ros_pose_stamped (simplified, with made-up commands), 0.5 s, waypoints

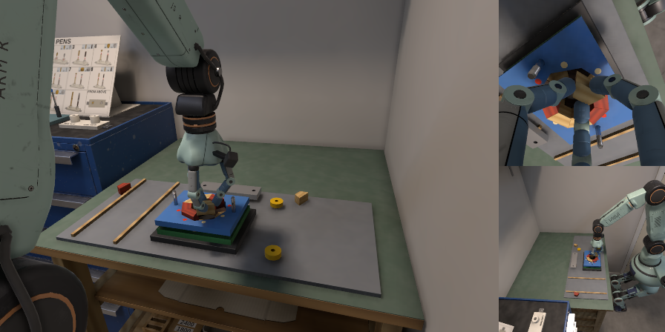R 370 -8 97, -1 1 -100, -45 89 1, 19, tips 0 -16 146, 16 9 147, -16 9 147. Base. Camera -138 -256 417, 87 27 -41, 28 -96 -4
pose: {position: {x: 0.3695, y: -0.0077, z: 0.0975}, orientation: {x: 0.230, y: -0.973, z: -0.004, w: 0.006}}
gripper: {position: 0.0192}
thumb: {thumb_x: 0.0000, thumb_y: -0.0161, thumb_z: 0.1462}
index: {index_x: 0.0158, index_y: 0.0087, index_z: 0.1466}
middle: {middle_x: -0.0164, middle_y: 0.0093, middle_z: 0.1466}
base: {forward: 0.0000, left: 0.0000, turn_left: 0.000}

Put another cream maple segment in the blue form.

pose: {position: {x: 0.3671, y: -0.0031, z: 0.0840}, orientation: {x: 0.225, y: -0.974, z: -0.004, w: 0.006}}
gripper: {position: 0.0044}
thumb: {thumb_x: 0.0000, thumb_y: -0.0133, thumb_z: 0.1451}
index: {index_x: 0.0088, index_y: 0.0057, index_z: 0.1436}
middle: {middle_x: -0.0114, middle_y: 0.0071, middle_z: 0.1444}
base: {forward: 0.0001, left: 0.0000, turn_left: 0.000}
